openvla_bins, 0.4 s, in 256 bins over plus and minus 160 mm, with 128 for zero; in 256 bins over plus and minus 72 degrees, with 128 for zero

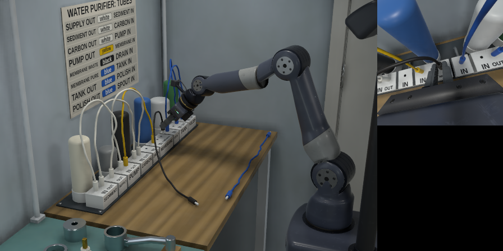R -89 -4 1865, -63 60 49, 34 -35 87, 13. Base. Camera 1526, 0 -94 -34

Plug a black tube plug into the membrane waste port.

124 129 130 127 130 131 1 128 128 128
